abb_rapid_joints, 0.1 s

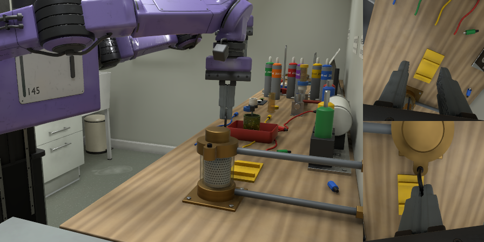R joints 104 -15 83 44 -35 -116 -15, 531 116 163, -1 -4 -100, -93 -37 2, 4. L joints 108 61 97 101 -20 -144 31, 472 295 258, 0 0 -100, 93 37 0, 41. Torso joints 720. Base. Camera 833 -613 323, -48 85 -22, 87 50 0
T_ROB_R: MoveAbsJ [104.0,-14.6,82.9,44.2,-35.0,-116.1,-14.9], vmax, fine, tool0;
T_ROB_R: g_MoveTo 3.8;
T_ROB_L: MoveAbsJ [108.1,61.1,97.2,100.9,-19.6,-143.8,31.1], vmax, fine, tool0;
T_ROB_L: g_MoveTo 40.5;
Set_torso [719.8];
Set_base [0.0,0.0,0.0];

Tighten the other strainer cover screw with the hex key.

T_ROB_R: MoveAbsJ [103.8,-19.6,79.7,32.7,-32.5,-116.3,7.0], vmax, fine, tool0;
T_ROB_R: g_MoveTo 0.2;
T_ROB_L: MoveAbsJ [107.6,60.9,97.4,100.4,-20.0,-143.6,30.6], vmax, fine, tool0;
Set_base [0.1,0.0,0.0];
